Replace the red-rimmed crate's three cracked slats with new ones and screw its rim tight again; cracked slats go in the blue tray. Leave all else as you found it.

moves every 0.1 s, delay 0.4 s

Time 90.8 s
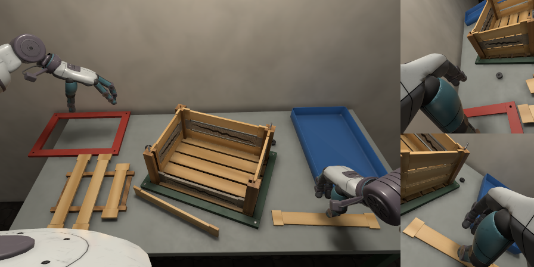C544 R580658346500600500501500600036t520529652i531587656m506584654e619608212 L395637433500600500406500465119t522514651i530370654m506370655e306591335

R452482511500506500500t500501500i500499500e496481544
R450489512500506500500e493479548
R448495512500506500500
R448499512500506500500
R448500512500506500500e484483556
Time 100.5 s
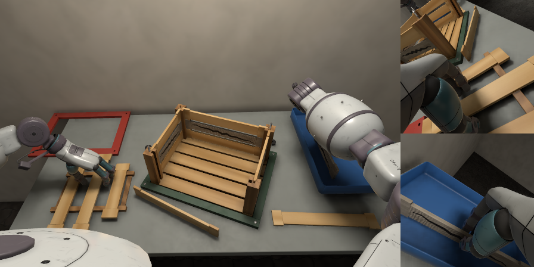C544 R604673421503600503600497501003t521545653i530568655m506568654e592604305 L399681380500600500400500498058t522481653i530403654m506403655e290616309

R500500500
hold
Rt503514496i500491497m500496498 Lt500499500i500502500m500502500
Rt501505499i500497499m500499499 Lt500495500i500505500m500505500
Rt500499500i500501500m500501500
Li500505500m500505500
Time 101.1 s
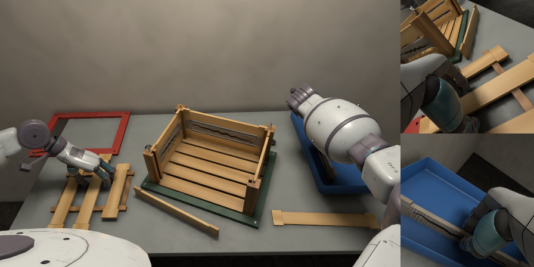C544 R604677420503600503600497501003t521545653i530568655m506568654e592605305 L399682380500600500400500497058t522481653i530403654m506403654e290616309

Rt500499500i500501500m500501500 Lt500497500i500505500m500505500
Rm500501500 Lt500497500i500505500m500505500
Rt500497500i500503500m500503500 Lt500497500i500505500m500505500
Rt500494499i500509499m500506500 Lt499497500i500505500m500505500
Rt500491499i500511499m500509500 Lt499497500i500505500m500505500
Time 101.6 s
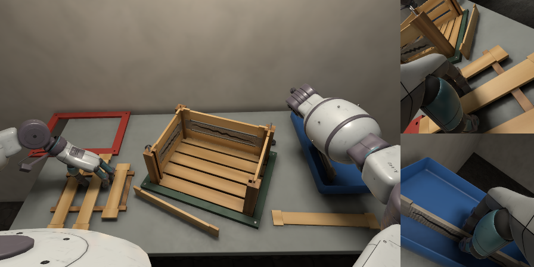C544 R604677420503600503600497501006t521543654i530569655m506570655e592605305 L399682380500600500400500497047t522476653i530409654m506409654e290616309

Rt500490500i500512500m500511500 Lt500501500i500505500m500505500
Rt500491500i500510500m500510500 Lt500497500i500501500m500501500
Rt500495500i500506500 Lt501489498i500504499m500502499
Lt501481496i500508497m500503498
Lt501482496i500510497m500505498
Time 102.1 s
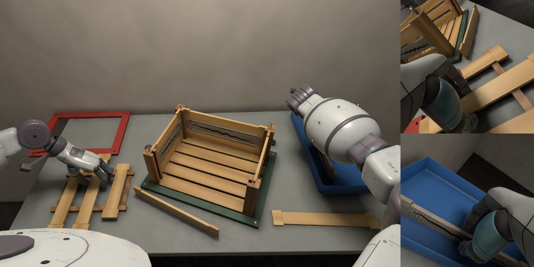C544 R604677420503600503600497501018t521538653i530577654m506576655e592605305 L399682380500600500400500497038t521473653i530415655m506415655e290616309

L500499500t501482496i500512497m500507498
L500493500
L500485500
R500494500 L500473500
R500487500 L500464500
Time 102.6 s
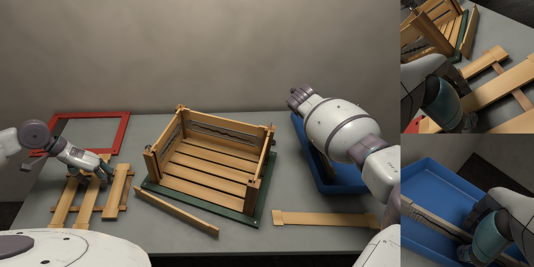C544 R604677420503600503600497501036t521530653i530586655m506586655e592605305 L399682380500600500400500497035t522471653i530416654m506416654e290616309

R500477500 L500458500
R499471500 L500457500
R495463501500499501500e499481499 L501458500
R491458501499497501500e498477499 L501458501
R486452502499495502500e497475500 L500458501
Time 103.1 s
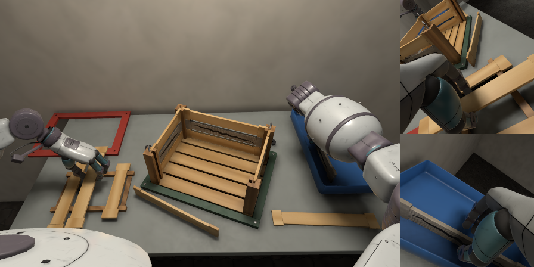C544 R604673421503600503600497501036t521530653i530586655m506586655e593604305 L399670380500600500400500497035t522471653i530417654m506416654e290616308

R481451503498494503500 L501458501
R479449503498494504500 L505459504501497499500
R479449504499494504500 L512462508501494498500
R480450503499493503500e493476500 L521470516502489495500
R479450503498493503500e490474501 L531477523503484493500
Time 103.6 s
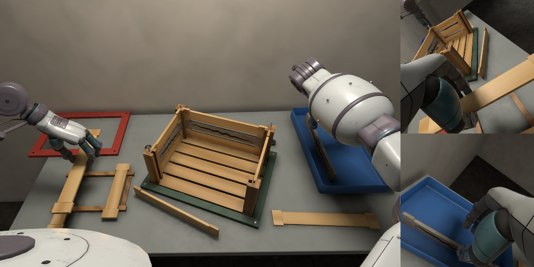C544 R601655421502600503600498505036t521530653i530586655m506586655e592594304 L399649380500600500400500497035t522471653i530417654m506416654e290614310

R475452504498492504500e488476504 L537483528504480491500
R469457505497490505500 L541486530505478490500e508486517
R463463507496488506500 L542486531506477490500
R457471507496487506500 L543488531507477489500
R453480508495485507500 L543488531509478488500
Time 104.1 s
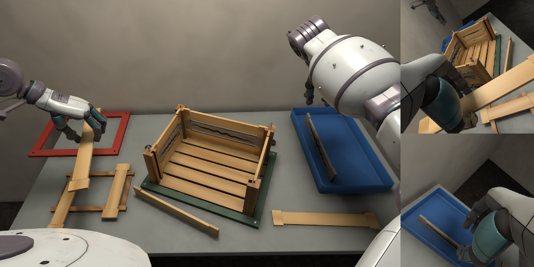C544 R588626423495600500598505518036t521530653i530586655m506586655e588582305 L410630387507600504403508479035t522471653i530417654m506416654e293605316

R450488508495484507500e481494515 L544491530510479488500
R451495508495485507500e481496515 L542494528511481489500e518483525
R453498507495486507500e481498515 L539497526512483489500
R456501507495487507500 L537500525513485489500
R458500507495487506500 L536500524513486490500
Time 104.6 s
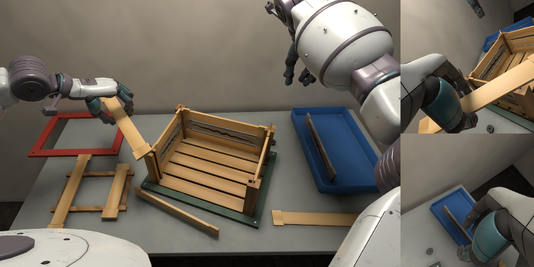C544 R566610426485598490590518540036t521530653i530586655m506586655e580575311 L433623403521596519422528444035t522471653i530417654m506416654e300595326

R458501507496487506500 L536502523514487490500
R455501507495486506500e476501516 L538504525516487490500
R453502507495486506500 L541506527517486489500
R449502508495485507500 L541507526518486489500
R447504509494484507500 L538507524518487490500
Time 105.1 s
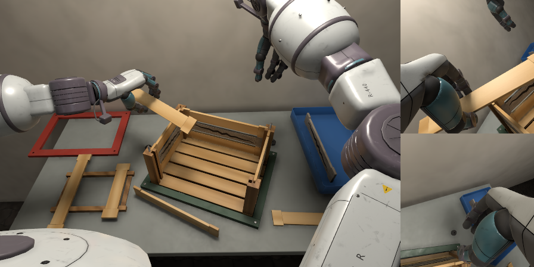C544 R545609430479595478577530557036t521530653i530586655m506586655e570575319 L451621416528587542445550433035t521471653i530417654m506416654e312587341

R446505509493483507500e458505522 L529505519514491492500e541517533
R445505508493484506500e454503520 L519504512510494494500
R448506507494485505500 L508502505
R453506506495486504500 L503501501
R466505505496490503500 L500500500501499500500
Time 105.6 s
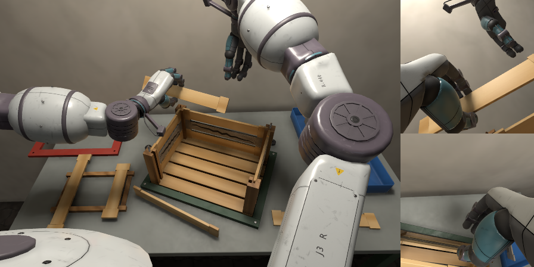C544 R516610434476589461552546572036t521530653i530586655m506586655e555577330 L474622431529563572474578442035t521471653i530417654m506416654e335590362

R478503503497494503500
R490502502499497502500
hold
R500500500500500500500
hold
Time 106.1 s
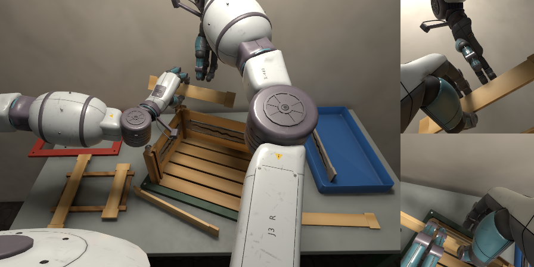C544 R494613438480583447530556577036t521530653i530586655m506586655e532580340 L477623434528557577480582446035t521471653i530417654m506416654e343594368

R500500500
Rt500501500i500499500m500499500
R500504497t500505500i500496500m500495500
R499508494i500495500
R498515490t500504500i500495500m500495500
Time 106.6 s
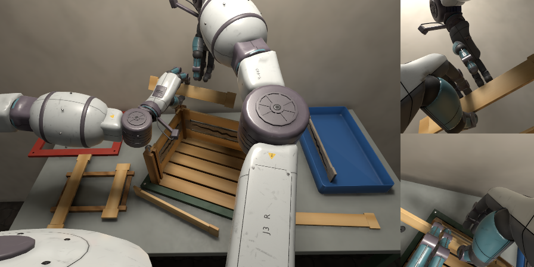C544 R492613438480582446528557577036t521530653i530586655m506586655e528581341 L477623434528557577480582446035t521471653i530417654m506416654e343594368

R497519487t500504500i500495500m500495500
R496519486i500495500m500495500e525507494
R497514489t500503500i500495500m500495500e517504496
R498507494t500504500i500495500m500495500
Rt500504500i500495500m500495500
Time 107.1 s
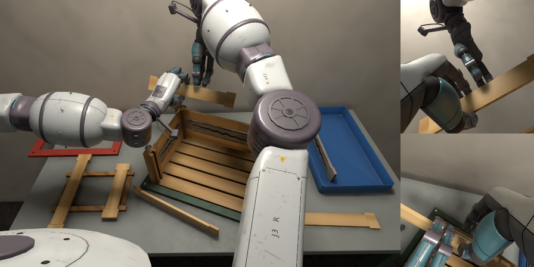C544 R491618435480582446528557577026t521534653i530581655m506580655e534583340 L477623434528557577480582446035t521471653i530417654m506416654e343594368

R500500500t500504500i500495500m500495500
Rt500504500i500495500m500495500
Rt500504500i500495500m500495500 Lt502482497
Rt500504500i500494500m500494500
Rt499500500i500496500m500499500
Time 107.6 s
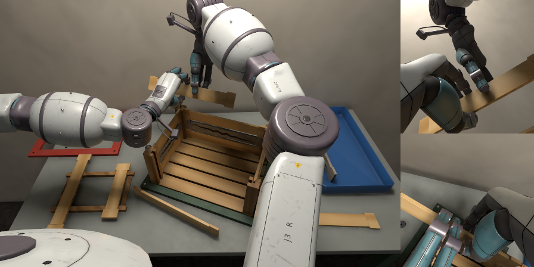C544 R490623432480582446528557577012t521540653i530573655m506572655e541585338 L477623434528557577480582446035t521471653i530417654m506416654e343594368

Rt500506498i500496498m500498498
Rt501513496i500493496m500497497
Rt502518494i499490495m500495497
hold
Ri499489496m500494498
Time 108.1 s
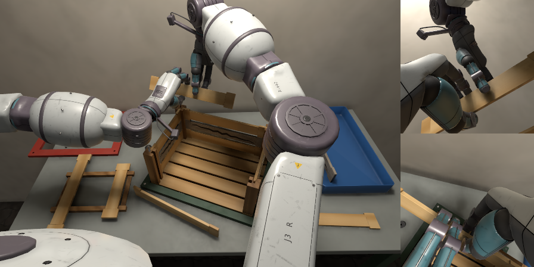C544 R490623432480582446528557577005t521542654i530568655m506568655e541585338 L477623434528557577480582446035t521472653i530417654m506416655e343594368

Lt502485497i499509498
Lt501494499i500504499m500502499
L500499499t500501500i501500500m500499500
Li500499500
L499499498m500499500
L498496495t500501500i500499500m500499500
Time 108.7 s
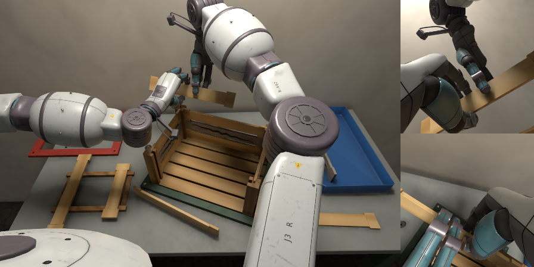C544 R490623431480582446528557577003t521544653i529568654m506567655e541585338 L477623434528557577480582446035t522472653i530417654m506416655e343594368

L496492490t500502500i500498500m500498500
L494487483t500506500i500493500m500493500
L491482476t500508500i500490500m500490500
R501499495501500499500 L486482477497501501500t500508500i500490500m500490500
R501499489503500499500 L481485481494503503500t500504500
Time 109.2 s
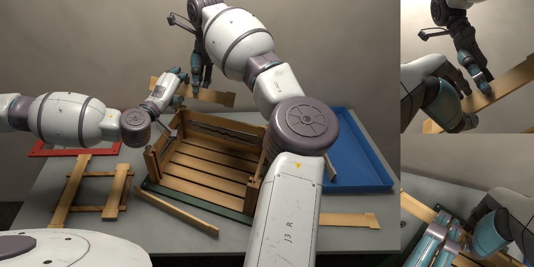C544 R490623432480582446528557577002t521544653i529568654m506567655e541585338 L477622433528557577480582446039t522474653i530415655m506414655e342594367

R503498478506500498500 L471493491489506506500
R504498466508500497500 L463500499485509508500
R505497458510500496500 L457504505482510509500
R505497454511500496500e549493471 L456505508480511509500
R506497457510500497500e542492472 L456506509481511510500e469500466
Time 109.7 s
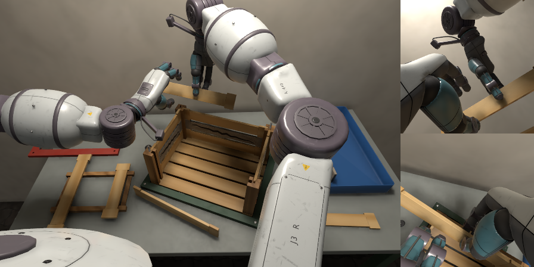C544 R490623429481584449529555579002t521544653i529568654m506567655e545585337 L469615422528562573476578443059t522482654i530403655m506402655e334589361

R506498462508500497500e534494476 L457507509483512509500e477503472
R504500467507500498500e526497480 L458510509485512509500e482504478
R503499474505500498500 L456511511486513509500e486503482
R503499480504500498500 L455513509487514510500e490504487
R503499478505500498500 L454515509488515510500e492508491
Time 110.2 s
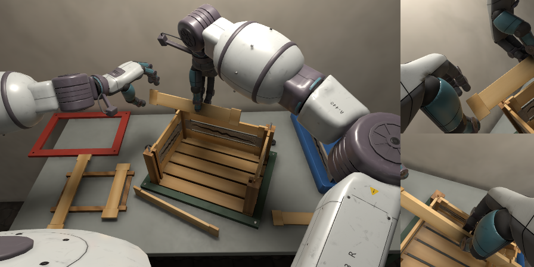C544 R492622410487592464532538587002t521544653i529568654m506567655e569582323 L449618424526584548454554430060t522482654i530402655m506402655e313588343

R503498470507500498500 L452518509489517511500
R505498460509501497500 L450520509491518511500
R506497451511501496500e524492473 L450520508492519511500
R506498449511500495500e524492472 L453520507492519510500
R506499452510500495500e520491474 L458519506492517509500
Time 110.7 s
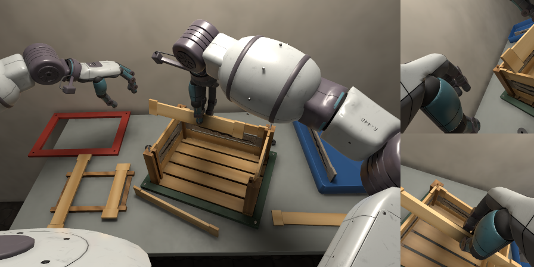C544 R494622395492597476534525591002t521544653i529568654m506567655e579581314 L424626429517597519428525436060t522482654i530402655m506402655e305591334

R505506463508500496500 L467516505494513508500
R503512475505500498500 L478511504496509506500
R502516486502500499500 L489506502497505504500
R501515494 L496503501
R500511499
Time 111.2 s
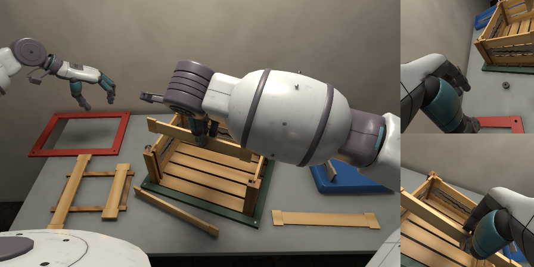C544 R496621373499600495536505593002t521544653i529568654m506567655e591578300 L401635432506600504409507458060t522482654i530402655m506402655e305594334

hold
hold
hold
R500500500t501516495m501494497
R501505499500498499500
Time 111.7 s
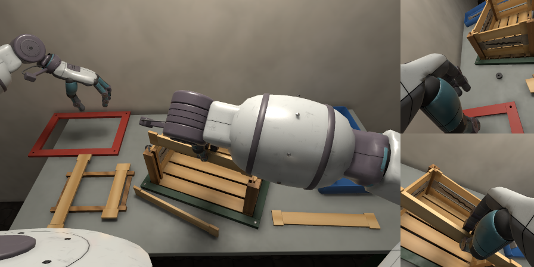C544 R497628366502600500536500593002t521544653i529568654m506567655e594580297 L395638433501600500406500466060t522482654i530402655m506402655e306593336

R501510499500497498500
R501513499500497498500
R500513499500497498500e501502500
R500511499
R500508500500499499500
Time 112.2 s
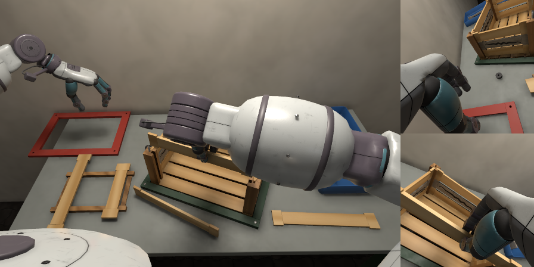C544 R497629366503600500534500594002t521544653i529568654m506567655e594581297 L394638433500600500406500466060t522482654i530402655m506402655e307593336

R500506501
R500503502500501500500
R501501502500502500500
R501501502500502500500
R498503500
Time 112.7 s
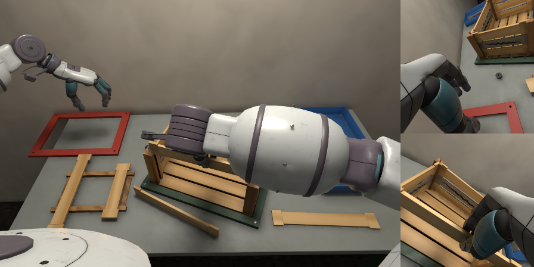C544 R498634366505600500531499595002t521544653i529568654m506567655e595583297 L395638433500600500406500466060t522482654i530402655m506402655e307593336

R496505498500499500500
R497505498501499501500
R499504500
R501503501500499501500
R501501502500498501500
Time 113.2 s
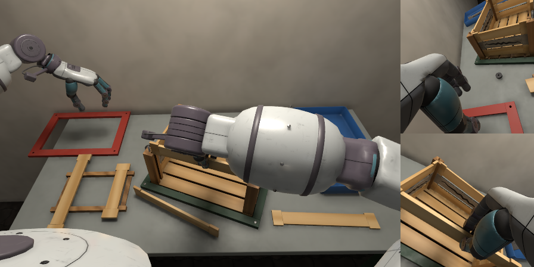C544 R498636366505600499533499594002t521544653i529568654m506567655e594583298 L395637433500600500406500466060t522482654i530402655m506402655e307593336

R502500503500498501500
R502501503
R501502501500499501500
R500503499501500501500
R501504498501501501500
